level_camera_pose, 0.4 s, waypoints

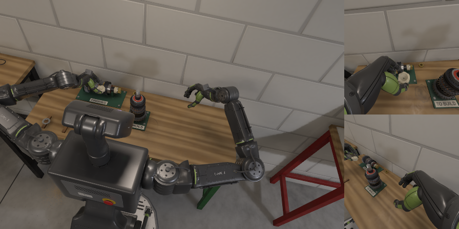R 176 833 708, -51 86 -6, -16 -2 99, 46, tips 15 17 124, 24 77 125, 6 77 126, -10 41 66, -21 39 60. L -259 917 817, 52 85 4, 10 -1 -100, 19, tips 15 -23 124, 15 -70 125, 7 -45 62, -10 -43 56, -22 -41 51. Base. Camera 1895, 9 80 59, 99 -12 0
R544708427449586494484498599046t500500500i500500500m500500500r500500500l500500500 L435729454552585504510499400019t500500500i500500500m500500500r500500500l500500500 B500500500

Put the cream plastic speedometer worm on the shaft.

Rt500501500r500500499l500500499 L462709450549585482466500406005t501483496i502517496l501501501
